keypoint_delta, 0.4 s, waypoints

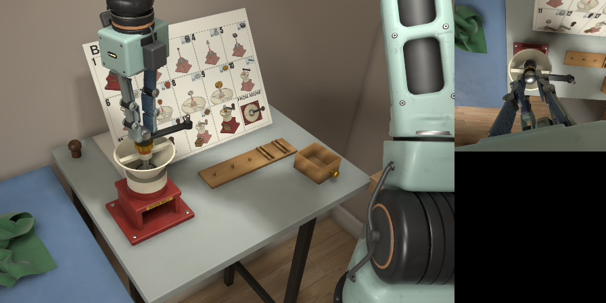R -128 460 650, 0 100 0, 57 0 82, 24. Base. Camera 679, 3 62 79, 100 -5 0

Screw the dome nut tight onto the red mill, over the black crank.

R500502499491500535512499466 B500500500
